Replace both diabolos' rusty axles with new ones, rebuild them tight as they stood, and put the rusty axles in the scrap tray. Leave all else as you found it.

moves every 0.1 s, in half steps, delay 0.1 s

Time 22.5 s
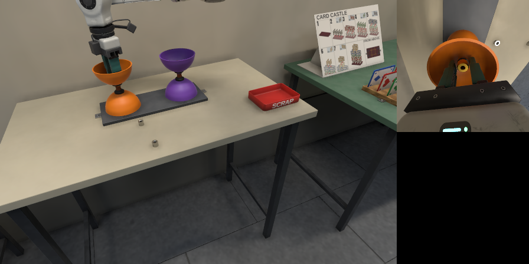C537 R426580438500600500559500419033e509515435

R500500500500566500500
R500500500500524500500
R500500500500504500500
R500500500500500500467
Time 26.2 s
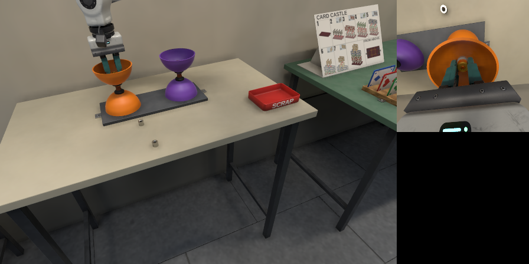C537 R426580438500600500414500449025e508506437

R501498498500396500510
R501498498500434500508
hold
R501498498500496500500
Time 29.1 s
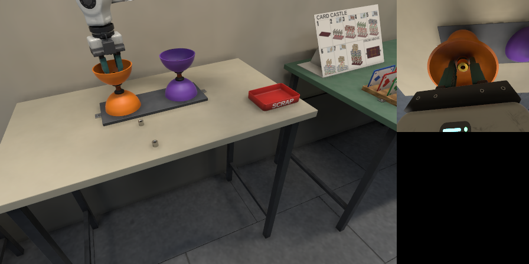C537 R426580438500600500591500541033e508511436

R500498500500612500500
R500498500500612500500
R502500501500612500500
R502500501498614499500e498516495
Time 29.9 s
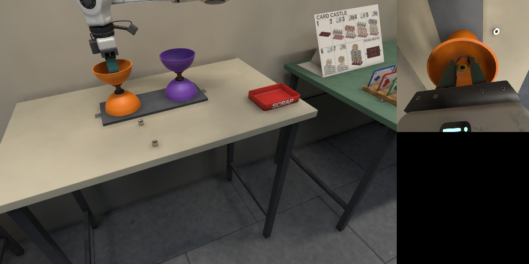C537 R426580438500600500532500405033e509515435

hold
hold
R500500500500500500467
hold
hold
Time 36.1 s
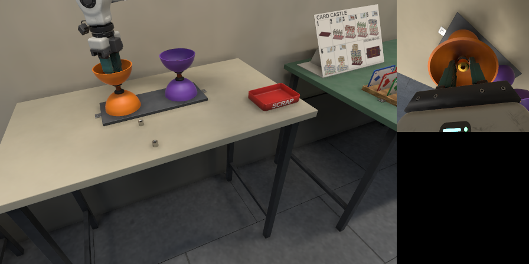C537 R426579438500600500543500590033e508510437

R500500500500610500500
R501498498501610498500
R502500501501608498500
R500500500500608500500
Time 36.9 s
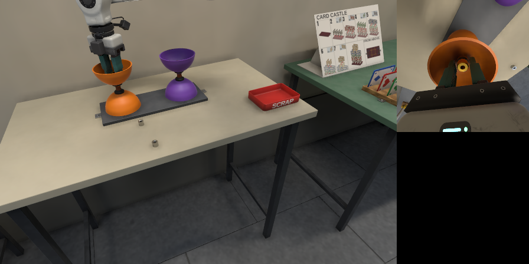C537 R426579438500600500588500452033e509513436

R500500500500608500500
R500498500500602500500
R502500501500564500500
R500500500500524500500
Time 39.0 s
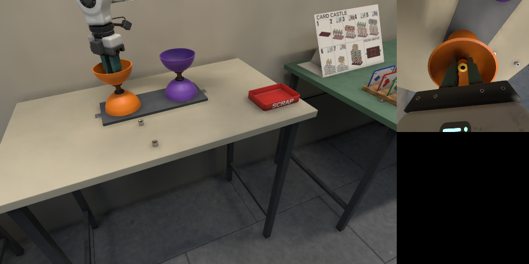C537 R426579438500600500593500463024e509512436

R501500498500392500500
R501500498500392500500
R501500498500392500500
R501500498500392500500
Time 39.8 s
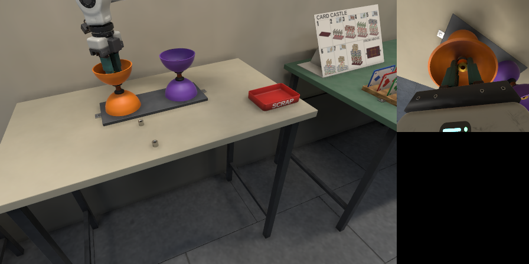C537 R426579438500600500536500593024e508509437

R501500498500392500500
R501500498500392500500
R501500498500392500500
R501500498500394500500
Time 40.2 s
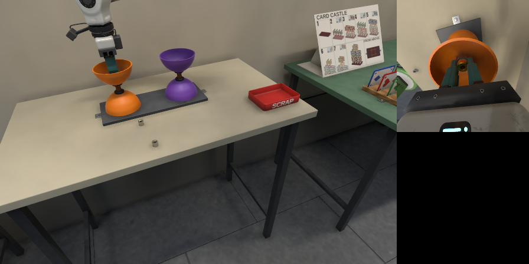C537 R426579438500600500458500591024e508507437

R500500500500394500500
R500500500498392499500e503502499
R500498500500392500500
R501498498500392500500
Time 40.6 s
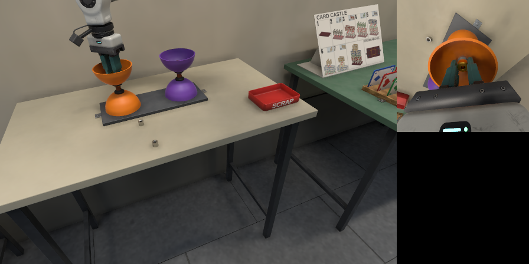C537 R426579438500600500406500533024e508507437

R500498500500392500500
R500498500500394500500
R500498500500400500500
R500496500500436500500
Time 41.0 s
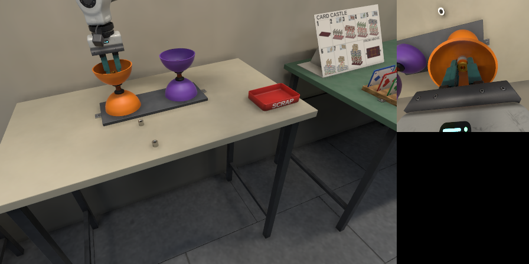C537 R426579438500600500410500456024e508506437

R500494500
R502494501
hold
R500498500
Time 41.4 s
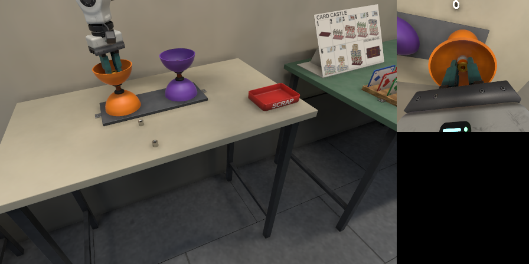C537 R426578438500600500426500433024e508505438

hold
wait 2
R500482500
R500464500
R502448501
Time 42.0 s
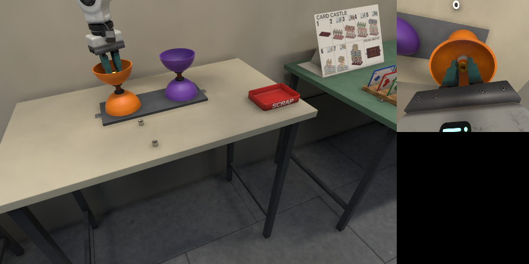C537 R426577438500600500426500433024e508504438

R503444497
R515450491498506499500
R532466484498512499500
R556478473500518500500
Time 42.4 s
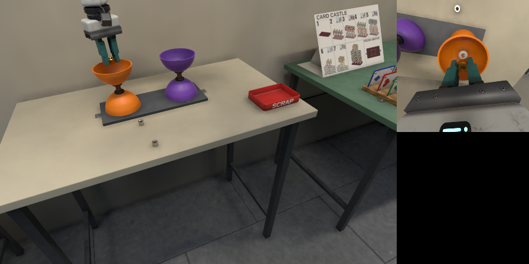C537 R428566438500600500425500434024e510498440

R577488460500522500500e569502527
R586502456498526499500
R587518454498526499500
R583536457499526497500
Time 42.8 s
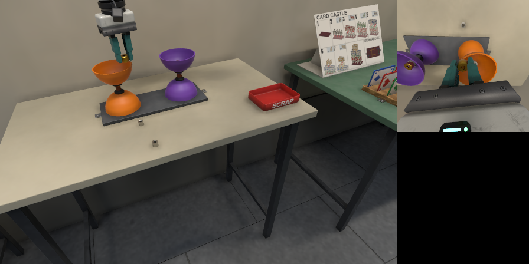C537 R442564430499600500415500447024e524498445

R578552459499528497500
R569566463498528499500
R558576469500526500500
R546586477500526500500e536558492
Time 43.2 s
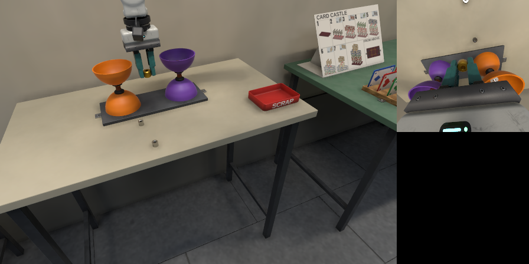C537 R459574422500600500406500465024e537504447

R535592481500526500500e528564486
R525596487500526500500
R517594492500526500500
R510584493500524500500
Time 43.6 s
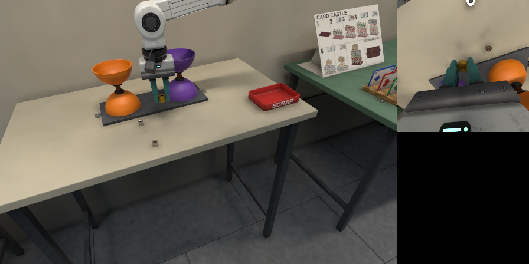C537 R467594418500600500401500484024e543516445

R504568495500518500500
R501546498
R502528501500502500512
R500512500
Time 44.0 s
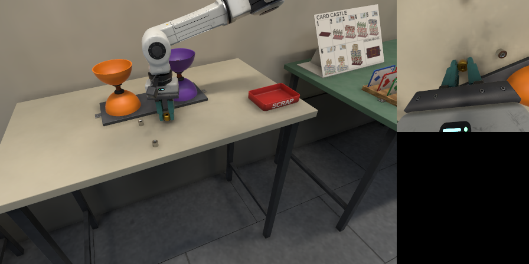C537 R468609417500600500400500497024e543525441

hold
R500500500
hold
hold
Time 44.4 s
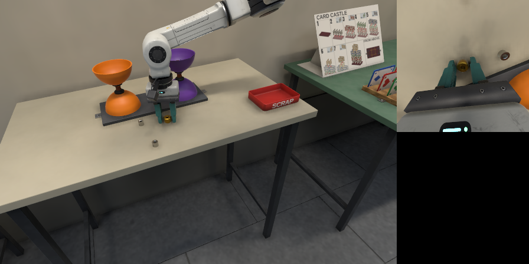C537 R468611417500600500400500497036e543526441

hold
hold
R500484500
R500464500499500502486e508488506
R497436501500502504500e517476512
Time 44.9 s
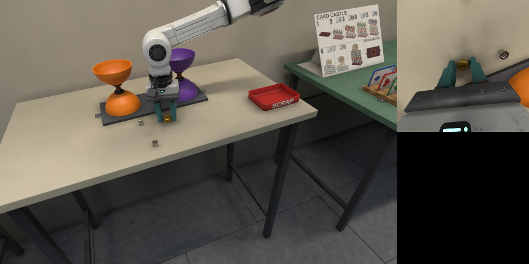C537 R468609417500600500400500497036e543525441

R492414503500502509500e517464516
R484400510500500511500e516454518
R479396517500500511500e512452517
R467400525500500511500
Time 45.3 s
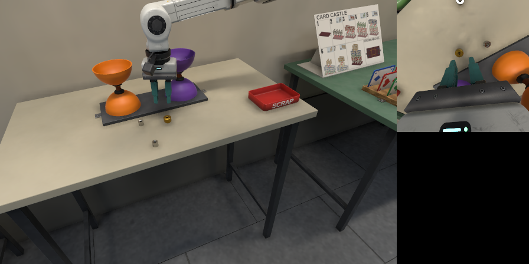C537 R466590419494600500400493497024e546518444

R458406534500500511500
R445416543500500511500
R436430550500500511500
R428452557500500511500
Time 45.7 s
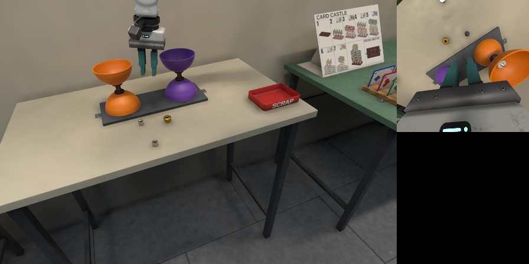C537 R456571426485599499401485498022e545508447

R427472559500500511500
R441496548500500509500
R459516532501500507500
R480532515
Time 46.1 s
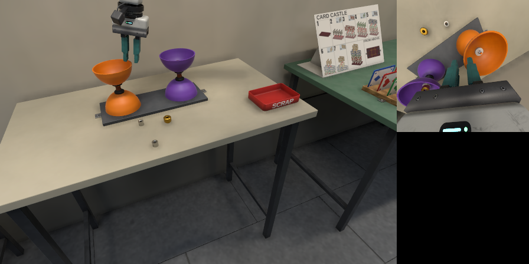C537 R442566438479598499402479498022e537505447

R494536504
R500524500
hold
hold
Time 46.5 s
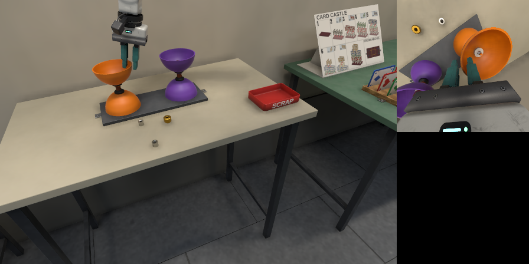C537 R440572439478598499402478497022e535508446

hold
R502500501500500500478
hold
hold
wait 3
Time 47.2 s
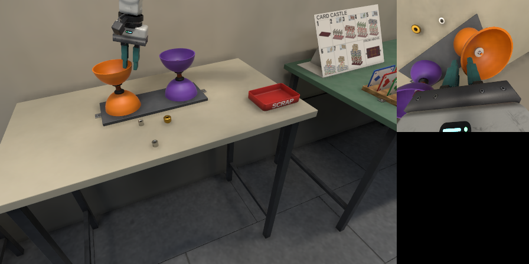C537 R441572439478598499402478498022e536509446

hold
hold
hold
hold
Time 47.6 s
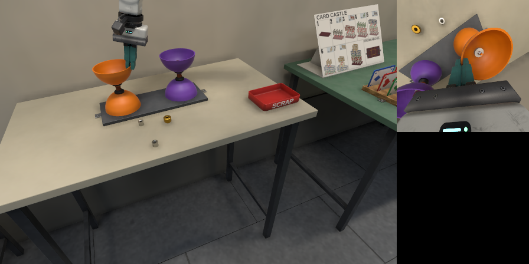C537 R441572439478598499403478497005e536509446

hold
hold
R500488500e500502500
R500474500
R500460500
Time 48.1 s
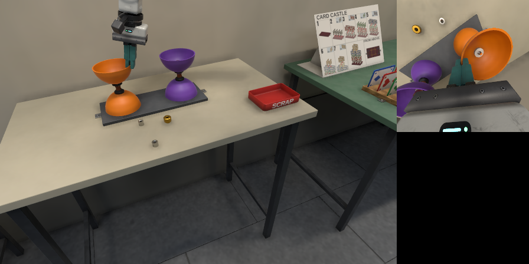C537 R441571439478598499402478497004e536509446

R499452497
R496460494
R491470487
R478482475
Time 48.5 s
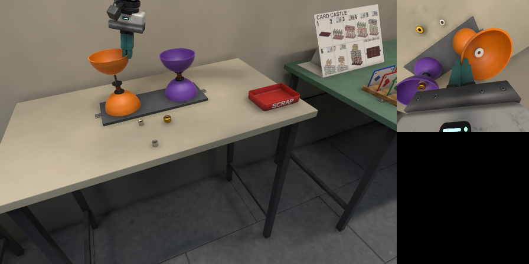C537 R440563438478598499402478498004e535504447

R466492463
R455506449
R447518438
R440532429
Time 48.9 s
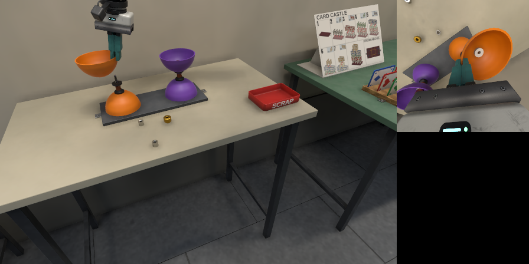C537 R432562429478598499402478498004e528503445

R436542423
R435552425
R439560426
R445568433
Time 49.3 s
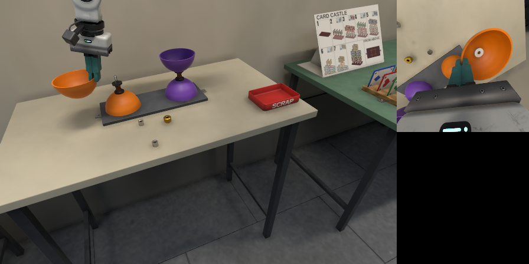C537 R419572413479598499402479498004e512507439

R450574440e446546454
R463576457
R475574469
R486562483
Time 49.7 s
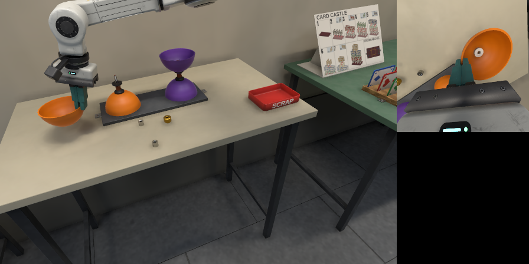C537 R409588402479598499402479498004e499516429

R493550490
R496536498
R498526499500500500516
R500512500
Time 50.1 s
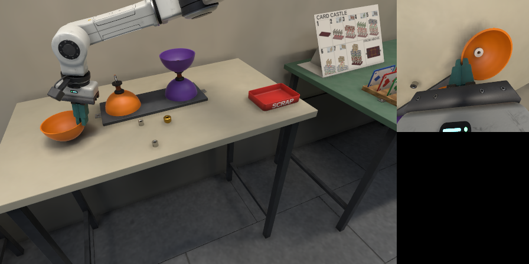C537 R407599400478598499402478497004e497521425

hold
hold
hold
hold
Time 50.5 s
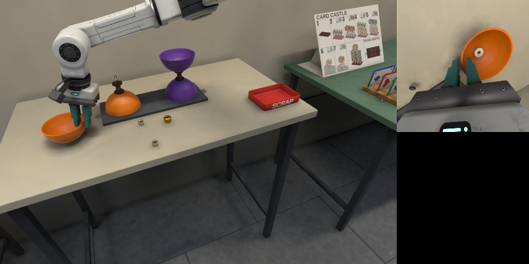C537 R407599400478598499402478497020e497522424

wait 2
R500484500
R502466501500500500530
R508452512501500498500
R513446525501500494500
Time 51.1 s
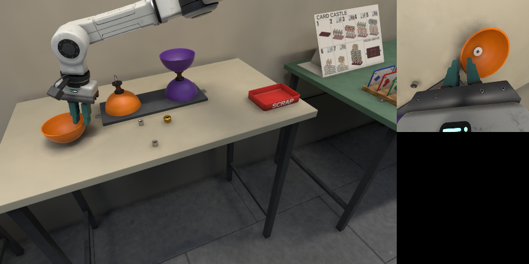C537 R408596400478598499402478498020e497520425

R523444546500500489500
R531444562499500488500
R537448574499500488500
R539456579499500487500
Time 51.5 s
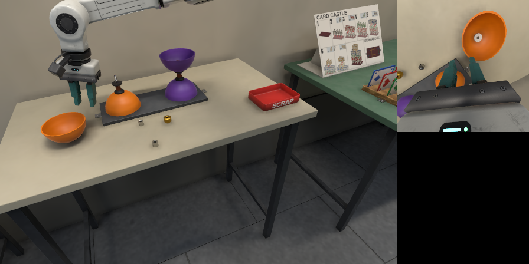C537 R412585409484599500401484498036e500513431

R540462582501500487500
R542470583501500487500
R541482580500500489500
R534496570500500489500
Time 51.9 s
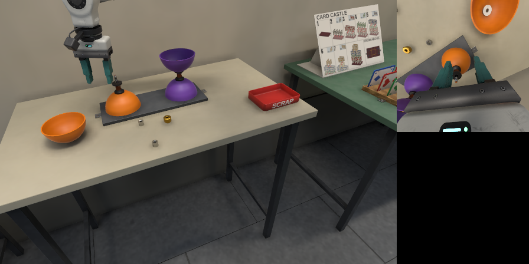C537 R421576427493600500400493498050e506507436

R525512551500500491500
R515526529501500494500
R508540512
R501544503
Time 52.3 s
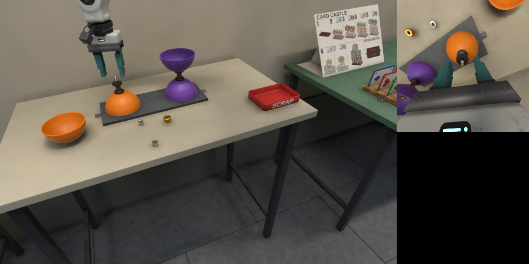C537 R426578438500600500400499498050e508507437

R500538500
R500526500
R500512500
R501504498
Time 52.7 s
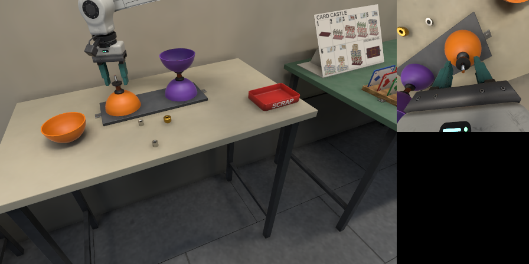C537 R426586439500600500400500498050e507511436

hold
R500500500500500500460
R500498500500500500460
R501498498500500500460
hold
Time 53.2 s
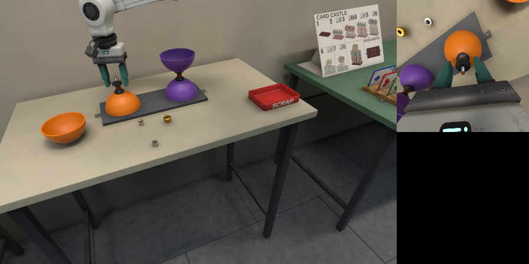C537 R426587438500600500400500497050e507511436

R500500500
R500500500500500500460
R500500500500500500467
hold
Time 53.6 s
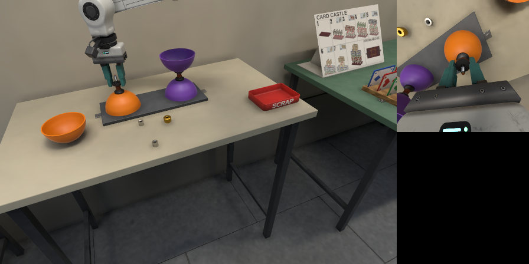C537 R426587438500600500400500498031e507511436

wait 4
R500482500
R500462500e504488506
R500446500
R502444496
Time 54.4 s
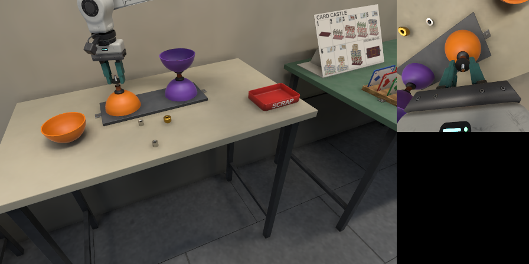C537 R426583438500600500400500497031e508510436

R501454483
R503474464
R505496436
R506514415
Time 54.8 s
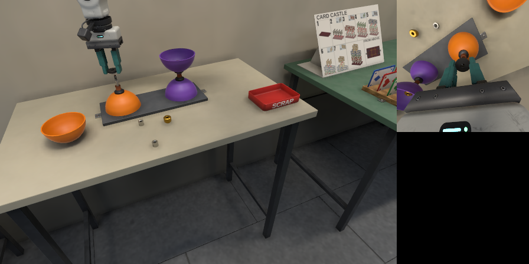C537 R427574435500600500400500498031e509505438

R507534407
R506550408
R507566417
R505580430
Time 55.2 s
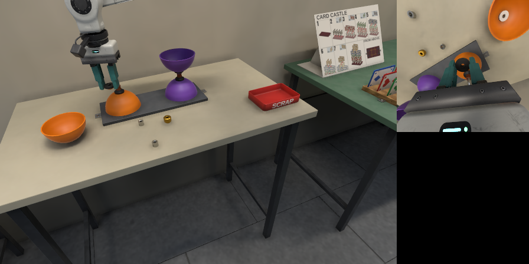C537 R428581416500600500400500498031e507509436

R504590447e490556474
R503592460e493558473
R503586475
R501572487
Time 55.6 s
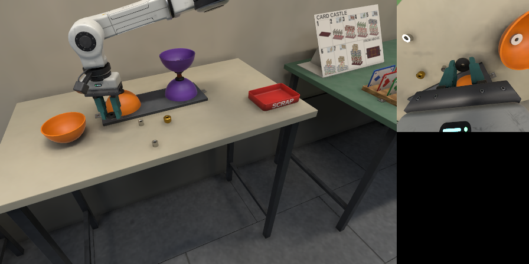C537 R429599404500600500400500498031e505520431

R501548498
R502530501500500500513
R500512500
hold
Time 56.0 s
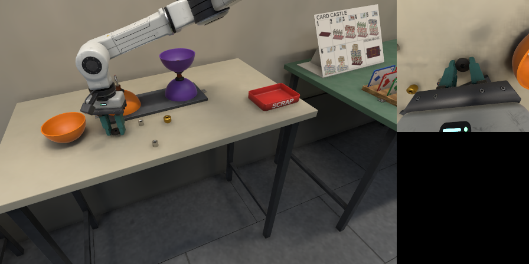C537 R429611402500600500400500498031e504526427

hold
hold
hold
hold
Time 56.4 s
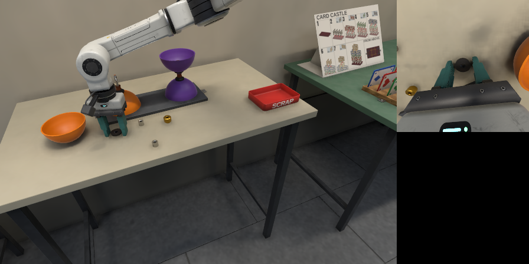C537 R429612402500600500400500498044e504527427

hold
R500484500
R499464502500500500488
R499436508
R499414522
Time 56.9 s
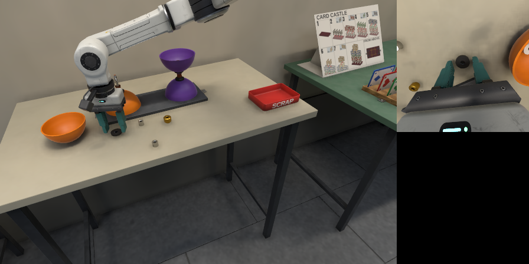C537 R429606402500600500400500498044e504525428

R498406543
R497408560
R495420579
R492434591
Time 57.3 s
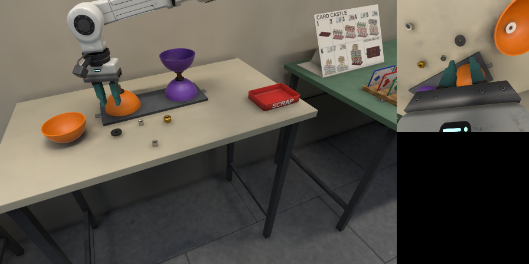C537 R428587413500600500400500497032e506514434

R493452598
R492466595500498500500e506482507
R495488579e502498501
R497508556
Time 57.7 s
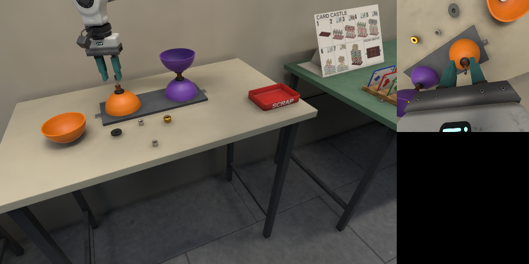C537 R427577433500600500400500497032e508507437

R498528528
R499540508
R501544498
R501540498
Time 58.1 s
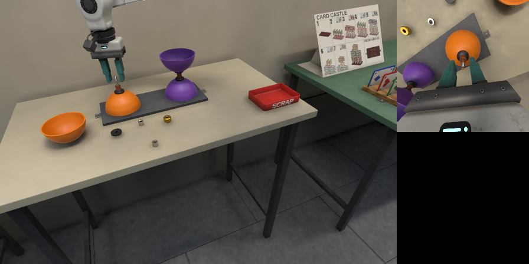C537 R426584439500600500400500497032e508510436

R501530498
R500520500
R500510500
hold
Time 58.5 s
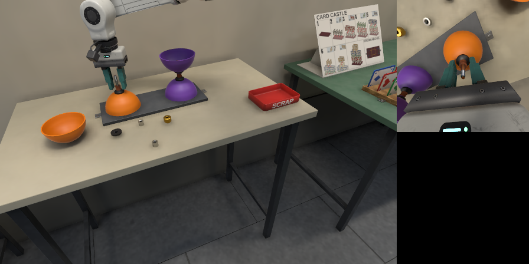C537 R426590438500600500400500497032e507513435

hold
R500498500500500500468
hold
hold
hold
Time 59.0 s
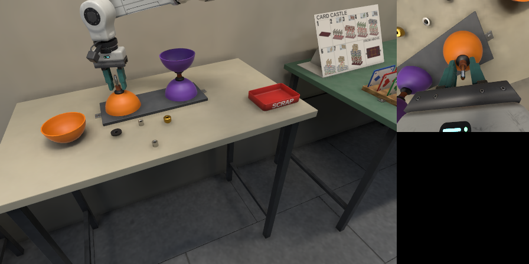C537 R426590438500600500400500497032e507513435

hold
hold
hold
hold
R500488500
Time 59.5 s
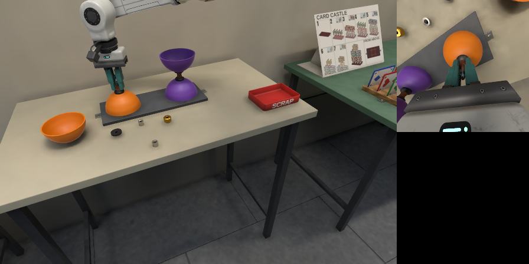C537 R426590438500600500400500497016e507513435

R500474500
R502458501
R500448500
R500444500
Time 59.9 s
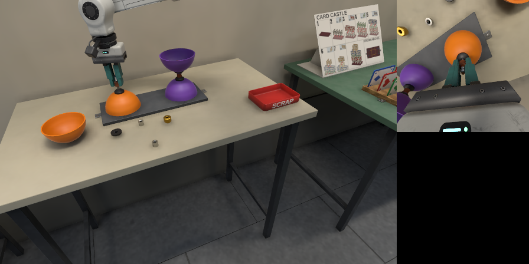C537 R426585438500600500400500497016e508511436

R503442499
R513434499
R526424501
R551428503
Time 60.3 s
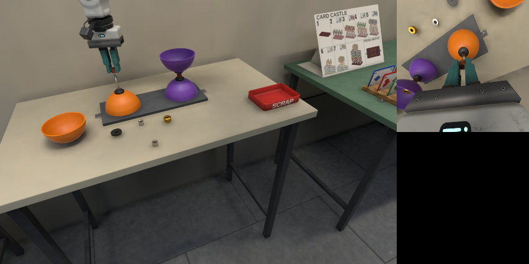C537 R427572438500600500400500497016e510504439

R576442506
R598462507
R609480506e606500528
R614494505
